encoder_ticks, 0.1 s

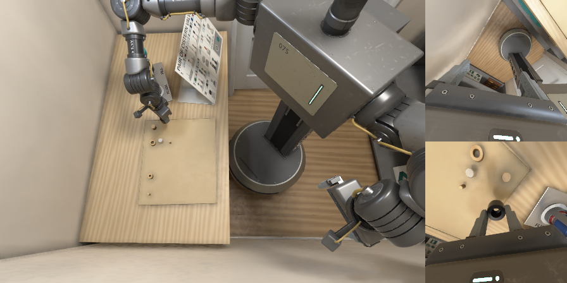R joints 89 46 -122 105 -59 -9 136, 465 -348 94, 1 0 -100, 19 -98 0, 38. L joints -11 138 39 140 -59 48 160, 305 317 471, -11 0 -99, -23 -97 3, 110. Torso joints 816. Base. Camera 530 178 1045, -17 -29 -94, -79 62 -5
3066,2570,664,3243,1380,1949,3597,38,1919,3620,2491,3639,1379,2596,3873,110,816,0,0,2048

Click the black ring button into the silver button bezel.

3142,2616,666,3296,1326,1989,3604,27,1912,3619,2490,3645,1383,2586,3880,110,821,0,0,2048
